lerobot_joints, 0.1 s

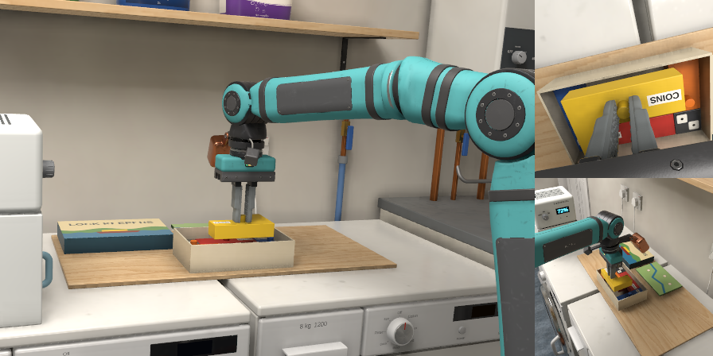R joints -5 6 92 0 81 21, 721 61 113, 0 0 -100, 28 96 0, 13. Base. Camera -343 864 428, 77 -62 -17, -62 -78 6
{"j1.pos": -5.3, "j2.pos": 6.4, "j3.pos": 92.1, "j4.pos": 0.0, "j5.pos": 81.3, "j6.pos": 21.4, "grip.pos": 12, "forward.pos": 0.0, "left.pos": 0.0, "turn_left.pos": 0.0}

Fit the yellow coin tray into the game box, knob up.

{"j1.pos": -5.1, "j2.pos": 6.4, "j3.pos": 92.4, "j4.pos": 0.8, "j5.pos": 80.9, "j6.pos": 21.1, "grip.pos": 8, "forward.pos": 0.0, "left.pos": 0.0, "turn_left.pos": 0.0}
